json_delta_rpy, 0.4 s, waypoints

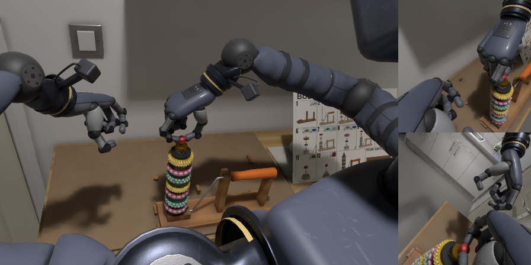R 447 90 267, 1 4 -100, 0 100 4, 4, tips 18 33 106, 18 59 108, 6 45 63, -11 43 56, -22 42 51. L 443 222 291, -23 -40 -89, -86 50 0, 20, tips 17 -23 106, 17 -71 107, 7 -43 74, -10 -40 66, -22 -39 60. Base. Camera -45 266 670, 74 -33 -58, -33 -94 11

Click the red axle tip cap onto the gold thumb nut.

{"right": {"position": {"x": 0.2, "y": -0.7, "z": -5.8}, "grip": 0.00, "thumb": {"thumb_x": 0.9, "thumb_y": 14.0, "thumb_z": -7.0}, "index": {"index_x": 3.9, "index_y": -16.2, "index_z": -10.0}, "middle": {"middle_x": 0.0, "middle_y": 0.1, "middle_z": 0.0}, "ring": {"ring_x": 0.1, "ring_y": 0.8, "ring_z": -0.3}, "little": {"little_x": 0.6, "little_y": -0.5, "little_z": 0.3}}, "left": {"thumb": {"thumb_x": 0.0, "thumb_y": -0.1, "thumb_z": 0.0}, "index": {"index_x": 0.0, "index_y": -0.4, "index_z": 0.0}, "middle": {"middle_x": 0.0, "middle_y": 0.2, "middle_z": -0.8}, "ring": {"ring_x": -0.1, "ring_y": 0.0, "ring_z": 0.0}, "little": {"little_x": 0.2, "little_y": 0.0, "little_z": 0.1}}}
